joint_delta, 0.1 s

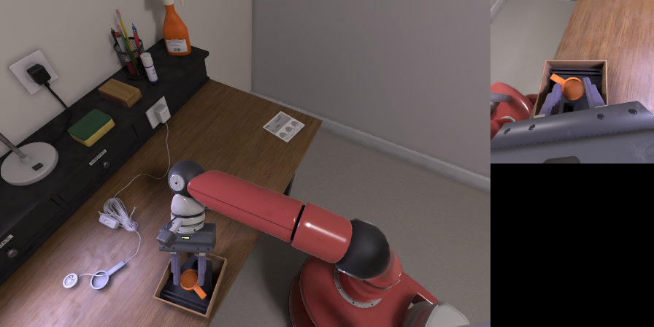R joints 110 -26 126 77 62 104 71, 377 402 38, -46 52 -72, 75 66 0, 42. Torso joints 152. Camera 188 413 662, 41 -41 -81, -72 -69 -1

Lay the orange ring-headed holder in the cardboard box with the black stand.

R494499497516498490488496
